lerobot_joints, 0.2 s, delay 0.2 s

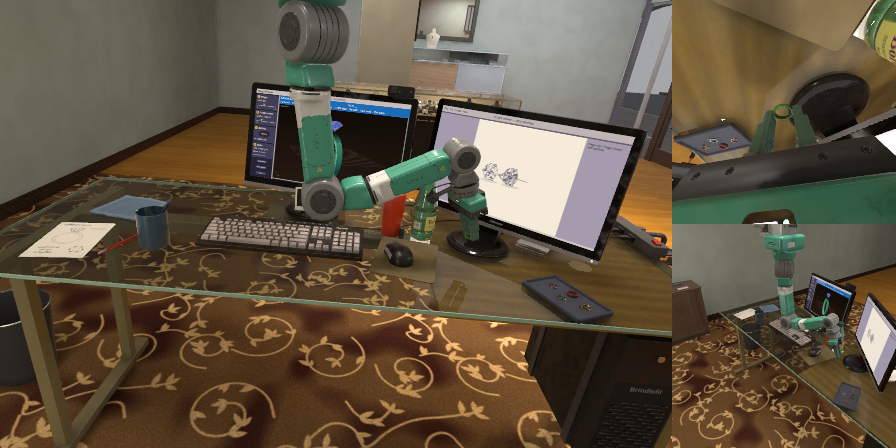R joints -134 0 -54 115 5 -96 -11, -433 -74 85, -31 -12 -94, 34 -94 1, 26. Torso joints 215. Base. Camera -103 968 528, 2 -92 -40, -100 -5 7
{"j1.pos": -134.1, "j2.pos": 0.5, "j3.pos": -53.7, "j4.pos": 115.0, "j5.pos": 4.7, "j6.pos": -96.4, "j7.pos": -10.6, "grip.pos": 23, "t1.pos": 215.0, "forward.pos": 0.0, "left.pos": 0.0, "turn_left.pos": 0.0}

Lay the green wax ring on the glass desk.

{"j1.pos": -124.2, "j2.pos": -9.3, "j3.pos": -44.2, "j4.pos": 122.2, "j5.pos": 0.3, "j6.pos": -97.4, "j7.pos": -19.2, "grip.pos": 22, "t1.pos": 215.0, "forward.pos": 0.0, "left.pos": -0.1, "turn_left.pos": 0.0}
